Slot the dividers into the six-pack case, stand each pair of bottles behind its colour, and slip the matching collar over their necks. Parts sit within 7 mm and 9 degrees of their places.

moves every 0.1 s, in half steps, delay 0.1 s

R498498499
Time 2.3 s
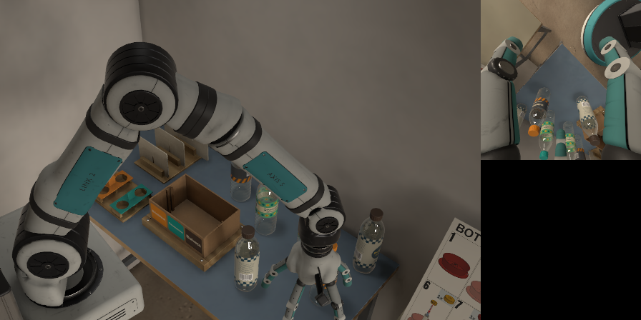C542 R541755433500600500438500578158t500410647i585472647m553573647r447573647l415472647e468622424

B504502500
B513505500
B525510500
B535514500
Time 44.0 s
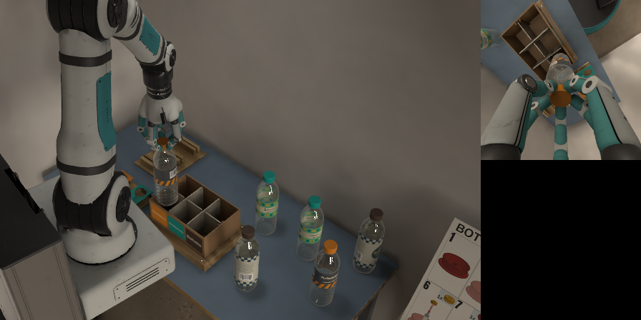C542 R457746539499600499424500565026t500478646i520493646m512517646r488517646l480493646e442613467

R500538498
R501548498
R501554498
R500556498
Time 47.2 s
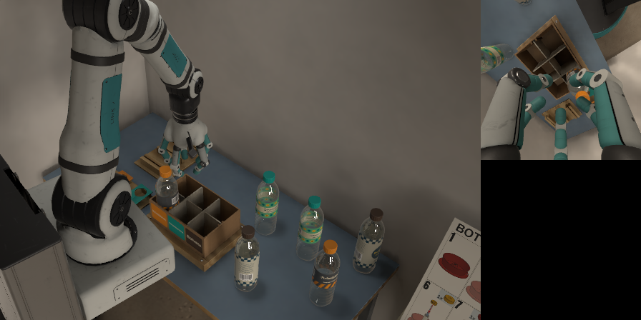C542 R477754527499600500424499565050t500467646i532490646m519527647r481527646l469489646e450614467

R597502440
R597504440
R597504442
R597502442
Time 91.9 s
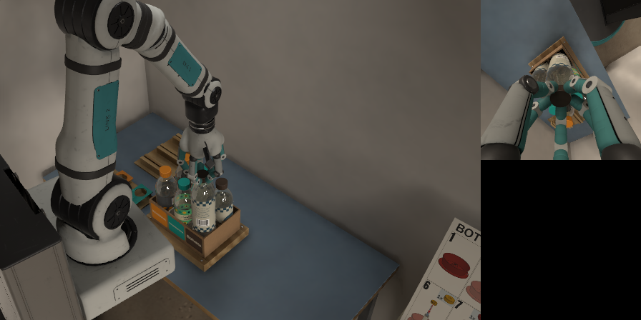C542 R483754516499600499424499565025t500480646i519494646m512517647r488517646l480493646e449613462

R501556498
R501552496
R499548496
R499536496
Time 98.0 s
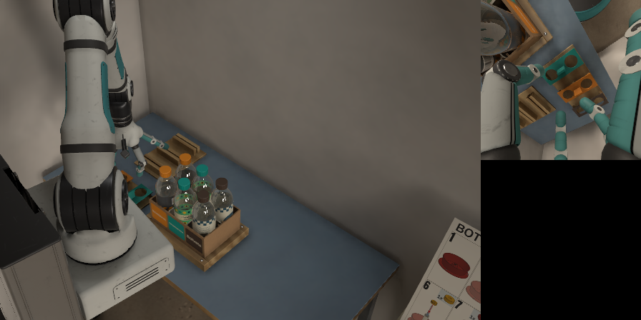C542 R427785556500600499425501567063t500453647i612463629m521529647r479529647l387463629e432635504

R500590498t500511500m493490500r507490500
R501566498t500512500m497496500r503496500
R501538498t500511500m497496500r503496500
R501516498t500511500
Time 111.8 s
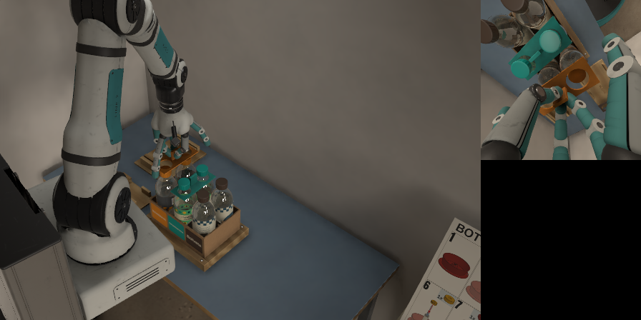C542 R463760545500600499429501571004t500491646i589471645m506508647r494509647l411471645e447619482

R498522499498502500500
R500522498
R500522498
R500520498
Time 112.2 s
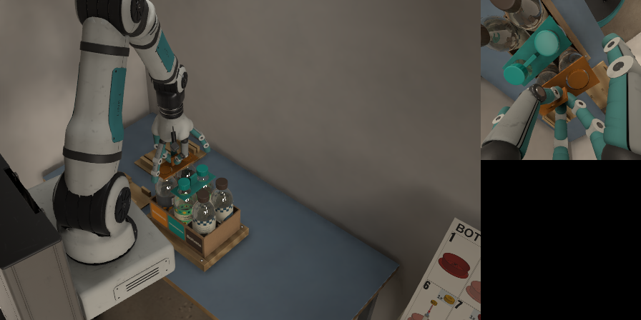C542 R463765546500600497430502571004t500491646i589471645m506508647r494509647l411471645e448622486

R499522496
R500522498
R501522498
R501516498
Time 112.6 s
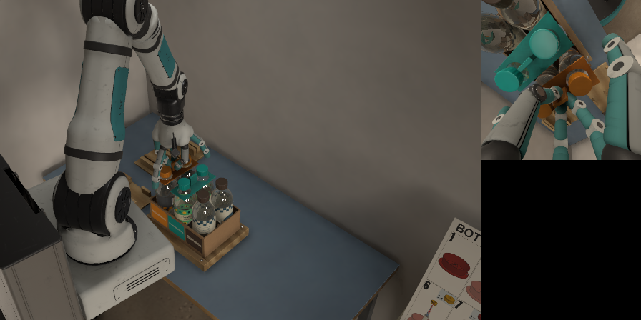C542 R463771546500600497430502571004t500491646i589471645m506508647r494509647l411471645e449624490

hold
hold
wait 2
Rt500507496m496495497r504495497
R500496498t500502499m499498499r501498499
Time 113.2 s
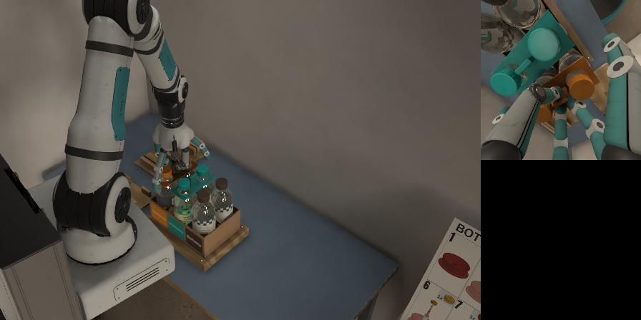C542 R463771546500600498430502571004t500491646i589471645m506508647r494509647l411471645e449625491

Rt500499500m500501500r500501500
hold
R499498496t500499500m501501500r500501500
Rr499501499
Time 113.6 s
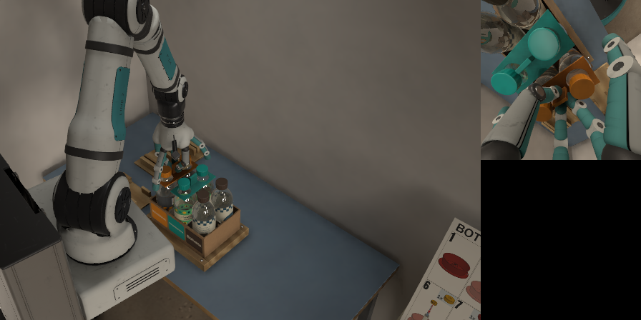C542 R463771546500600498430502571007t500489647i589471645m507510648r493510647l411471645e449625491

Rt500497499m502502499r498502499
Rt500493499i508498496m503505499r496505499l492498496
R500492498t500490500i513496492m505507499r495507500l487496492
R500482498t500490501i513496492m506508500r494508501l487496492
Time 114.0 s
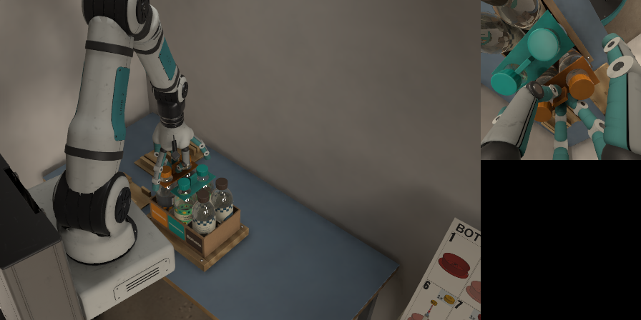C542 R463771545500600497430502571015t500485646i592470643m509512647r491513646l408470643e449624490

R496466499i513496491r496505500l487496491
R490446502r498503500
R467454516i507498495m501502500l493498495
R435482536500498500500t500499500i506498496l495498496
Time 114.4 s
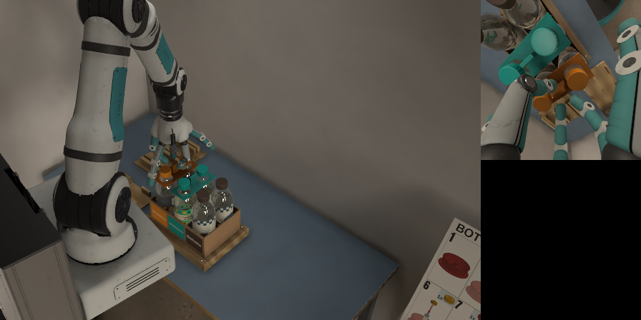C542 R461763547500600498430502571030t500477647i607465634m514519647r486519646l394466634e446621485

R413512548i505498496l495498496
R407532551500498500500
R409542549502498501500l497499498
R411546548502498501500i501500499
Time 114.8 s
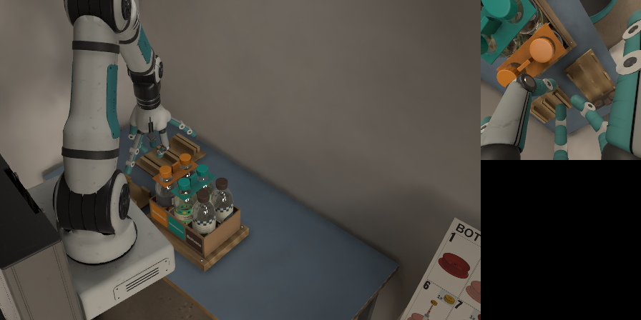C542 R443767557501600497429502570032t500476647i612464630m514519646r486519646l388463630e438626495

R413548548502498501500
R413550548502496501500
R413548548
R413548548502498501500
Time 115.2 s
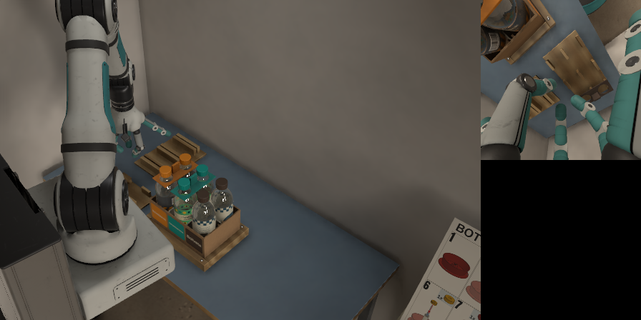C542 R424777568501600498427502569032t500476647i612464629m514519646r486519646l388464630e429637506

R413550548
R413552548502498501500
R418554544
R425556541502498501500
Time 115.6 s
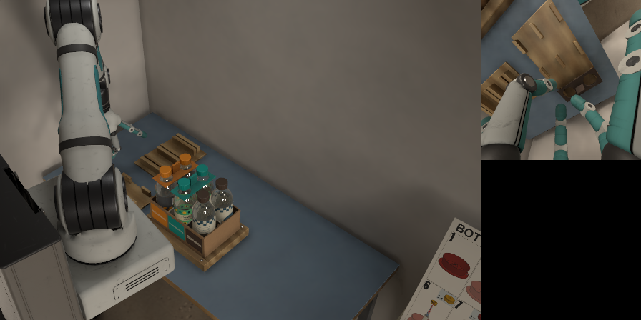C542 R405789579500600498426501568032t500476647i613464629m514519646r486519646l388464630e419651515

R442554533
R463546519502498501500
R485530508
R496512501
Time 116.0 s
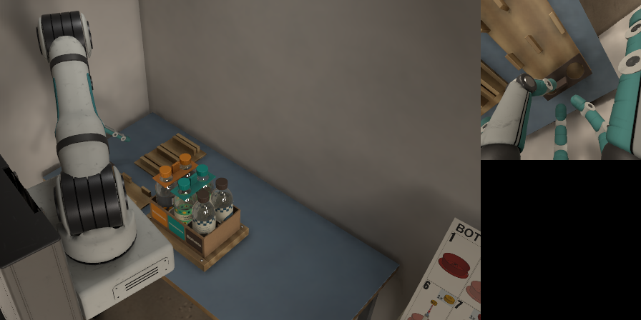C542 R394800586500600499426501567032t500476647i613464629m514519646r486519646l388464630e414662520

hold
hold
R501498498t500501500
R501508498t500504500m498497500r502497500
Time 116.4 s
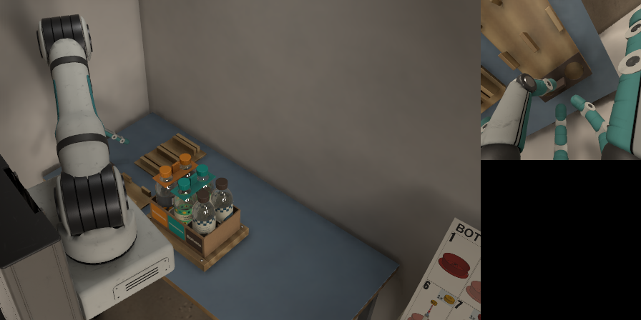C542 R394801586500600499426500567032t500476647i613464629m514519646r486519646l388464630e414662520

R503520497t500505500m497496500r503496500
R503528495t500505500
R501530496t500505500m497496500r503496500
R500524498t500505500m497496500r503496500
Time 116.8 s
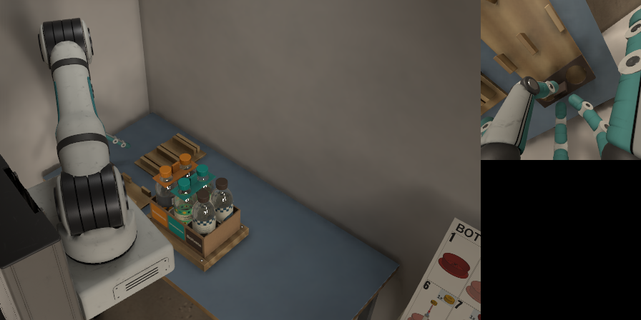C542 R394806585500600499426500567021t500482647i613464629m512516647r489515647l388464630e414666522

R501518498t500505500m497496500r503496500
R501508498t500505500m497496500r503496500
Rt500505500m497496500r503496500
Rt500506500m497496500r503495500
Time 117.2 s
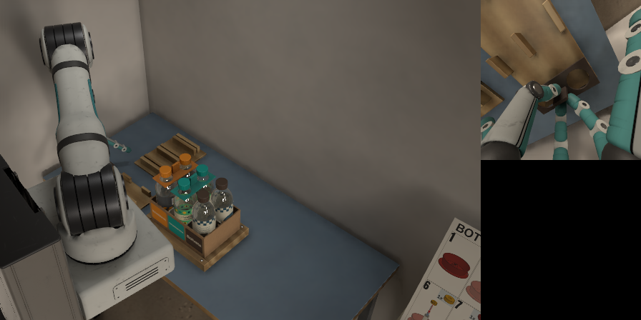C542 R394809585500600500426500567010t500488647i613464629m508511647r492511647l388464630e413668523

Rt500506500m497495500r503495500
Rt500503499m496495499r504495499
R500498498t500503498m498498498r502497498
R500496498t500506496i498501502m496496496r504495496l501500500
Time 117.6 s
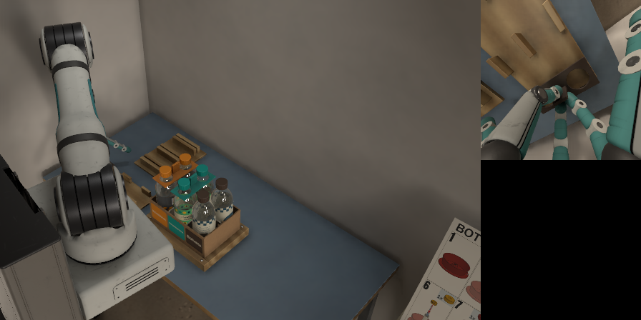C542 R394809585500600500426500567005t500490648i613464629m507509648r493509648l388464630e413668522

R500486498t500510494i494502505m495494495r505494495l504501503
R501470498t500511494m494493495r506493495l507502506
R501448498i494502505l506502505
R505428495i494502505l504502503
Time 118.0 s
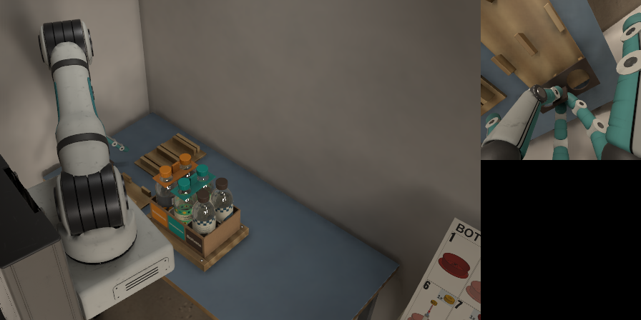C542 R395803585500600500426500567004t500491647i607465634m507509647r494509647l397466637e414663521

R514410488i494502505l503501502
R524398482i494502504
R539400472i494502504
R553410463i493502504
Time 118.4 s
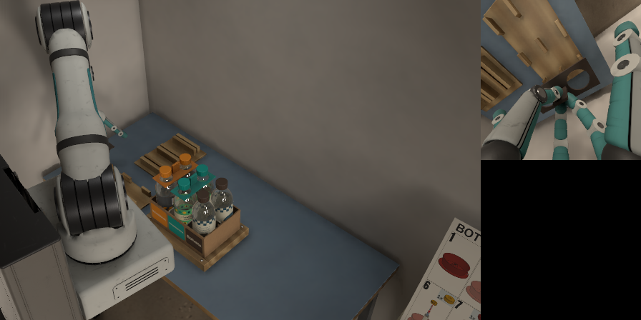C542 R399783582500600500426500567004t500491647i600468639m507509647r494509647l403468642e418647513

R567426455500502500500i493502504l498499498
R578438448i493502504
R585452442i494502503
R586462440
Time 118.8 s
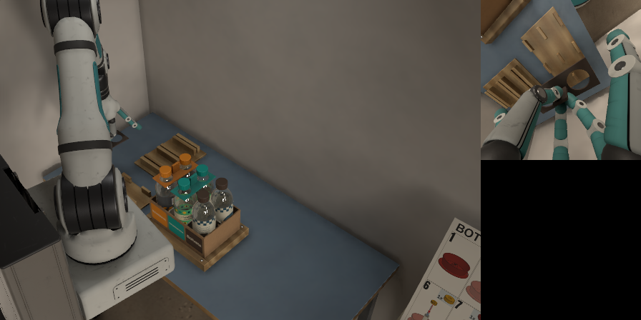C542 R415770571499600501426499567004t500491647i592470644m507509647r494509647l405469643e427632501

R588468440
R590468439500502498500
R590468439
R588468440
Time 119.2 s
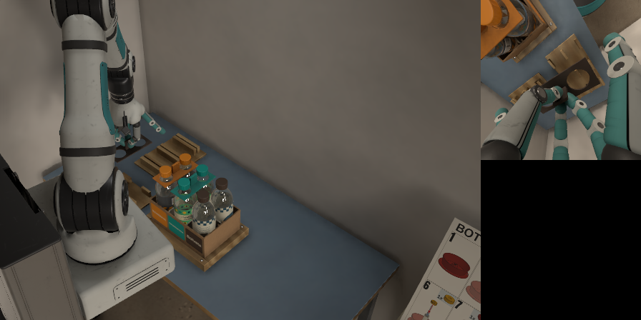C542 R434763559499600501427499568004t500491647i590471644m507509647r494509647l405469643e436623490

R588468440
R590468439498502499500
R590468439
R590470439
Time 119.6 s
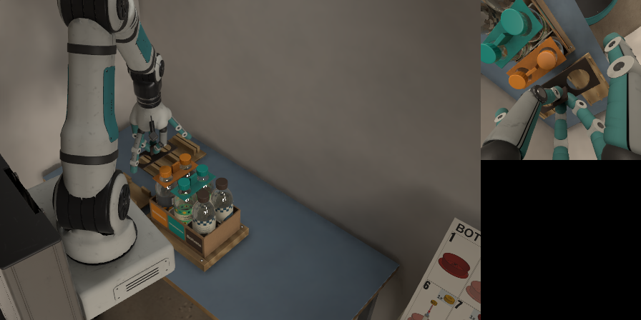C542 R454756546499600500427499569004t500491647i590471644m507509647r494509647l405469643e443617478

R588470440
R588470440
R590474437500502498500
R592484437
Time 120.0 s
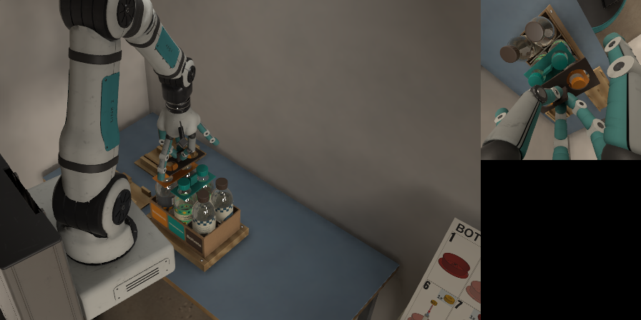C542 R473750533499600500428499569004t500491647i590471644m507509647r494509647l405469643e447614467

R585506442
R575526451i499500501r506492494l495499497
R548540468
R523540484
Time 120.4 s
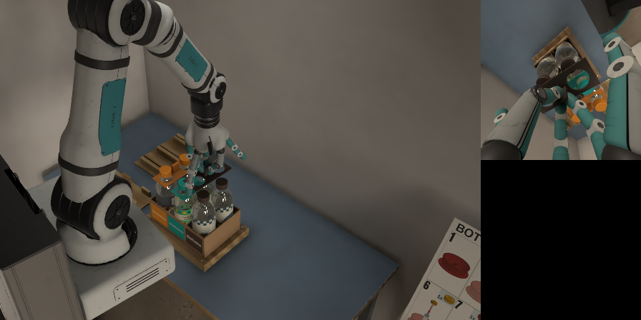C542 R488755523499600500428499569004t500491647i590471645m507509647r494509647l403468642e453614467

R507526494
hold
hold
hold
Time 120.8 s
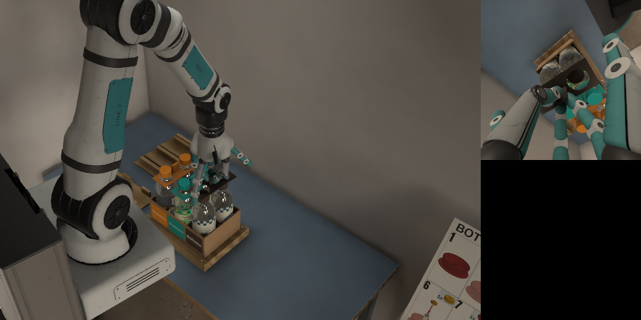C542 R489758522500600500428500569004t500491647i589471645m507509647r494509647l401468640e454615469

R499498496507500494500
R497500497511500487500
R494500493513498485500
R494502493513498485500
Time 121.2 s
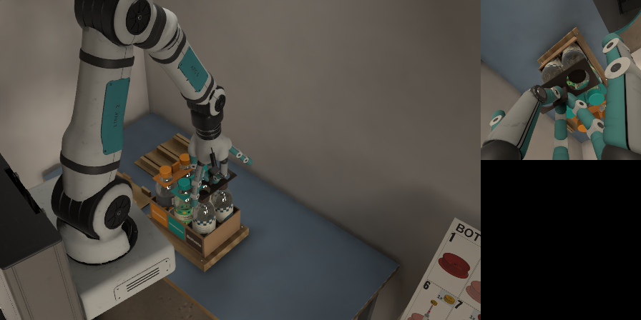C542 R488759522507600506428501569004t500491647i589471645m507509647r494509647l401468640e452614467

R497506497
R500512498503500497500
R501514498
R499512496
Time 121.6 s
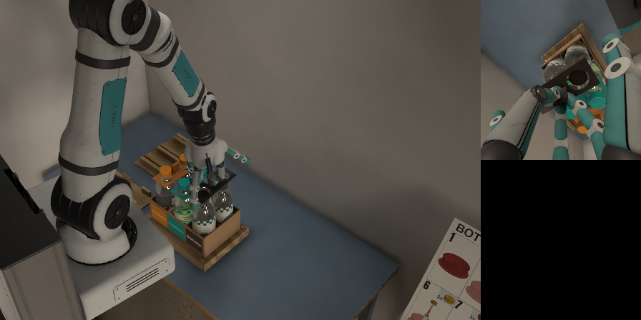C542 R488761522511599510427502569004t500491647i589471645m507509647r494509647l401468640e452614467

R499510496
R497510495
R497510495
R499510496
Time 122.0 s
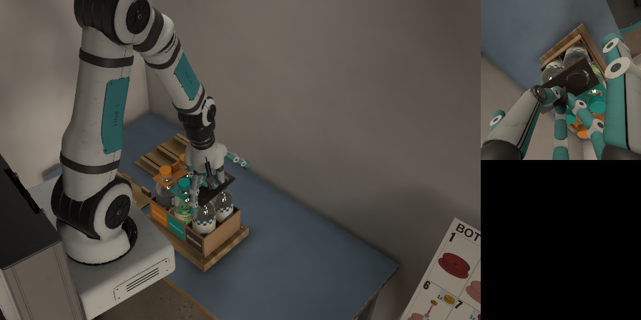C542 R488763522511599510427502569004t500491647i589471645m507509647r494509647l401468640e453615469

R504510499495500505500
R507512502488500511500
R505516505485500514500
R505518505485500514500
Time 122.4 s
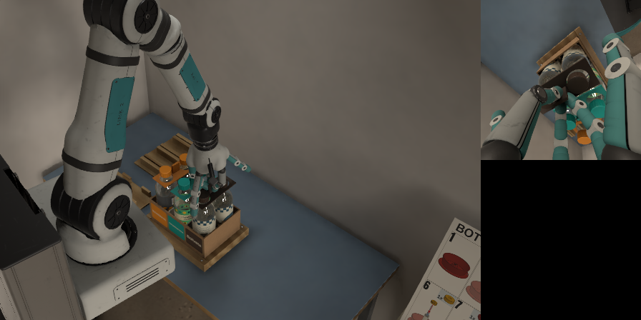C542 R488767522505600503427502569004t500491647i589471645m507509647r494509647l400468640e457618474

R502518501490500511500
R501516498
R499512496
R499508496
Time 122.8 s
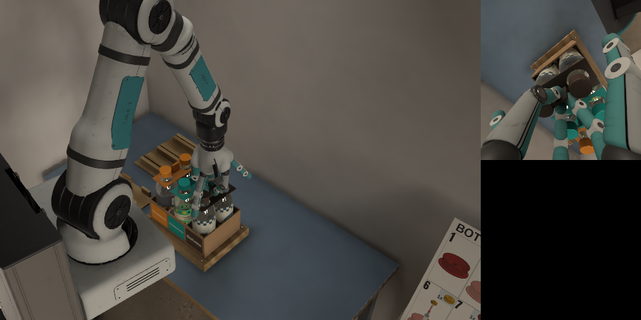C542 R489770523500600498427501569004t500491647i589471645m507509647r494509647l401468640e460620479

R499504496
hold
hold
Rt500507496m496495496r504494496
Rt500502499m499498499r501498499
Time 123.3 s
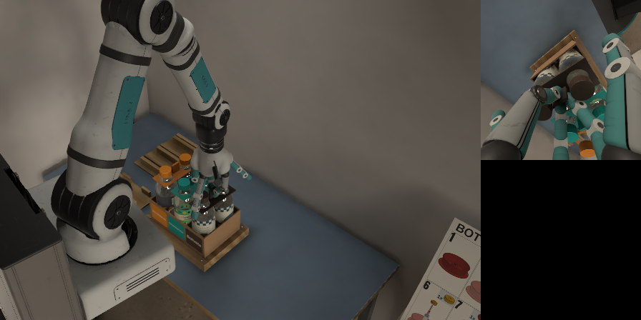C542 R489771522500600498427501569004t500491647i589471645m507509647r494509647l400468640e460621479

Rt500499500m500501500r500501500
Rm500501500
Rt500499500m501501500r500501500
Rr499501500
Rt500497500m502502500r498502500
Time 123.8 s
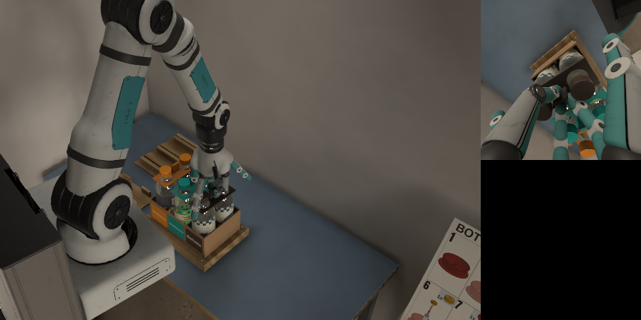C542 R489771523500600498427501569008t500489648i589471645m508511647r493510647l401468640e460621479

Rt500493499i508498496m503505499r496505499l496499497
Rt500490499i513496492m505507499r495507499l494498496
Rt500489500i516495489m506509500r494508500l489496491
Rt500493500i515495489m504506500r496506500l491497493
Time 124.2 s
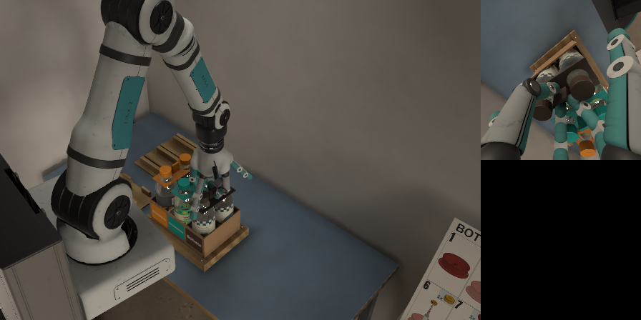C542 R489771523500600498427501569024t500480647i600468639m512516646r488516646l396466637e460621479

Rt500496500i511496491l492497493
Ri507497494
Ri504499496l497499497
R500496498
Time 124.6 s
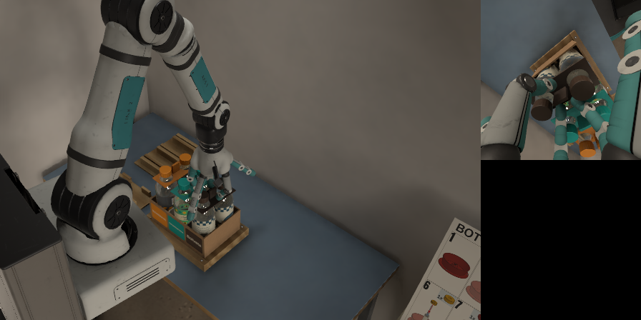C542 R489771523500600498427501569032t500476647i611464630m514520646r486519646l388463630e460621479

R500478498i502500499
R500454498l498499498
R499426496l497499497
R499406496
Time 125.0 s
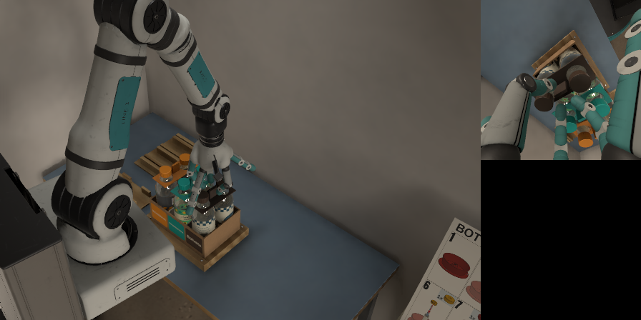C542 R488762523500600499427501569032t500476647i613463629m514520646r486519646l389464630e456617472

R499398496
R501402498
R501420498
R501444498
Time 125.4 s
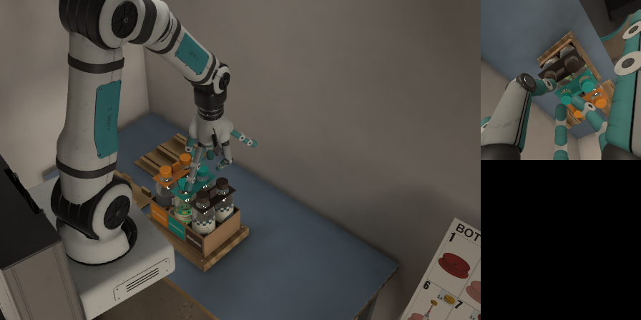C542 R488742522501600499427501569032t500476647i613464629m514520646r486520646l388463630e447612459

R500472498
hold
hold
hold
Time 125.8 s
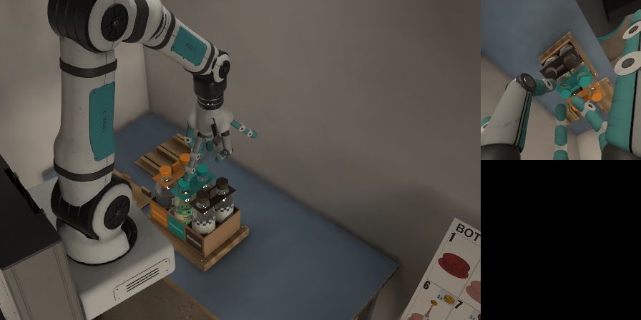C542 R488739522500600499427501569032t500476647i613464629m514520646r486520646l388463630e446611457

R501498498
hold
hold
hold
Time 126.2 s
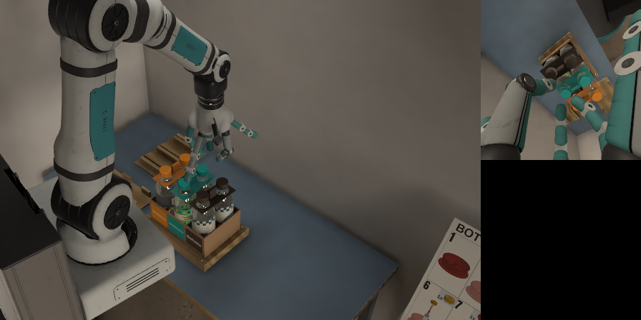C542 R488739523500600498427501569032t500476647i613464629m514520646r486520646l388463630e446611457

hold
hold
hold
hold
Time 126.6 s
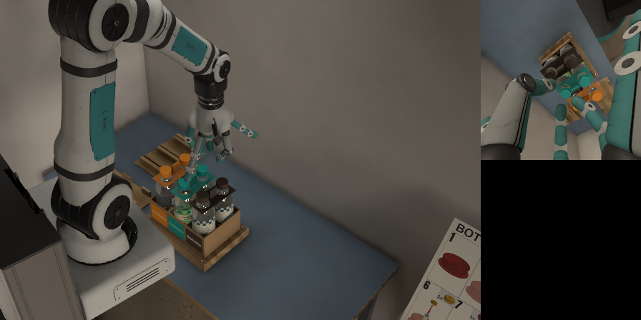C542 R488739523500600498427501569032t500476647i613464629m514520646r486520646l388463630e446611457

done
